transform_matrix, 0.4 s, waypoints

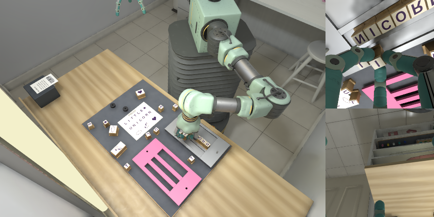R 423 -158 236, 0 0 -100, 0 100 0, 142, tips 0 -82 147, 71 41 147, -71 41 147. L 240 554 71, 2 -2 -100, -63 77 -2, 15, tips 0 13 146, 16 -8 146, -14 -7 147. Base. Camera 383 967 882, -6 -57 -82, -99 13 -1
right matrix: -1.000 0.000 -0.002 0.423 0.000 1.000 -0.001 -0.158 0.002 -0.001 -1.000 0.236; gripper: 0.142; thumb: 0.000 -0.082 0.147; index: 0.071 0.041 0.147; middle: -0.071 0.041 0.147
left matrix: -0.773 -0.634 0.016 0.240 -0.634 0.773 -0.018 0.554 -0.001 -0.024 -1.000 0.071; gripper: 0.015; thumb: 0.000 0.013 0.146; index: 0.016 -0.008 0.146; middle: -0.014 -0.007 0.147
base: 0.000 0.000 0.000

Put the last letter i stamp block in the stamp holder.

right matrix: -1.000 0.000 -0.001 0.423 0.000 1.000 0.000 -0.158 0.001 0.000 -1.000 0.236
left matrix: -0.777 -0.630 0.023 0.241 -0.630 0.776 -0.023 0.550 -0.003 -0.032 -0.999 0.064; gripper: 0.000; thumb: 0.000 0.010 0.145; index: 0.009 -0.006 0.144; middle: -0.008 -0.004 0.144
